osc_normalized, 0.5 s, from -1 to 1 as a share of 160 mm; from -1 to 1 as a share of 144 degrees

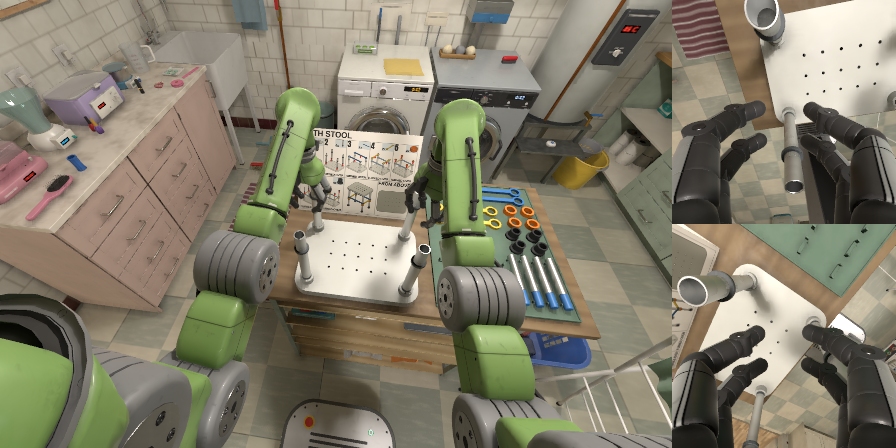R 585 -148 273, -1 0 -100, -82 -57 1, 34, tips 19 -25 146, 18 25 147, -18 25 147, -18 -25 147. L 585 151 273, 0 0 -100, -18 -98 0, 35, tips 18 26 147, 18 -25 147, -18 -25 147, -18 25 147. Base. Head 8 52. Camera 112 10 808, 61 8 -79, 14 -99 0

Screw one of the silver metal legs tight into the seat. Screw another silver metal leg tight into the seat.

[-0.005, -0.002, 0.002, 0.000, 0.000, 0.000, 0.45, 0.000, 0.000, 0.000, 0.000, 0.000, 0.000, 0.000, 0.000, 0.000, 0.000, 0.000, 0.000, -0.005, -0.002, 0.003, 0.000, 0.000, 0.000, 0.45, 0.000, 0.000, 0.000, 0.000, 0.000, 0.000, 0.000, 0.000, 0.000, 0.000, 0.000, 0.000, -0.129, -0.004, 0.000, 0.000, 0.000]
